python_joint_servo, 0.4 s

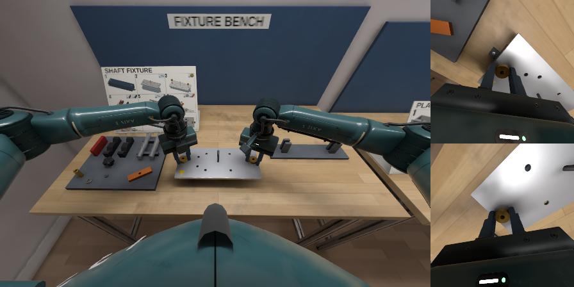R joints 75 37 -85 102 -102 89 -88, 450 -137 59, 0 -1 -100, 46 89 0, 29. L joints 82 34 -92 99 -98 84 92, 455 118 61, 0 0 -100, 44 -90 0, 29. Torso joints 429. Base. Head 0 46. Camera 110 0 494, 70 0 -72, 0 -100 0
right.servo_j([1.316, 0.641, -1.476, 1.774, -1.789, 1.557, -1.544])
right.gripper.move(0.029)
left.servo_j([1.425, 0.585, -1.607, 1.734, -1.713, 1.473, 1.611])
left.gripper.move(0.029)
torso.move(0.429)
base.move(0.000, 0.000, 0.000)
head.move(0.000, 0.798)

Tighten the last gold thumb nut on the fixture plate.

right.servo_j([1.266, 0.643, -1.410, 1.784, -1.823, 1.598, -0.602])
right.gripper.move(0.000)
left.servo_j([1.464, 0.575, -1.656, 1.732, -1.689, 1.447, 0.680])
left.gripper.move(0.000)
torso.move(0.428)
head.move(0.002, 0.797)
